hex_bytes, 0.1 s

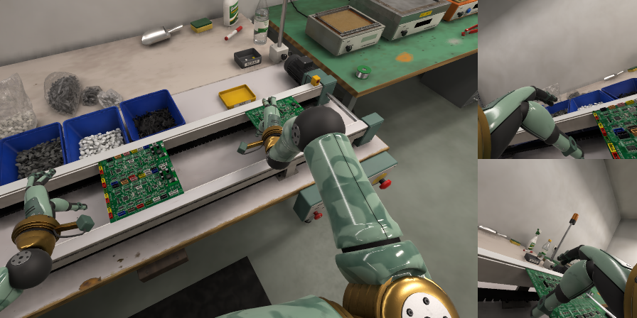R 68 514 535, -19 71 68, 23 -64 73, 81, tips 13 -11 103, 18 89 104, 3 90 105. L -371 477 272, -2 74 67, 67 51 -55, 81, tips 13 10 103, 18 -89 104, 3 -89 105. Camera 1383, 0 80 60, 100 0 0

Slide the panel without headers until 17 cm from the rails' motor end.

78384C8127F07D3834000800800800800800800800800800805801800800800800000800800800800800800800800800
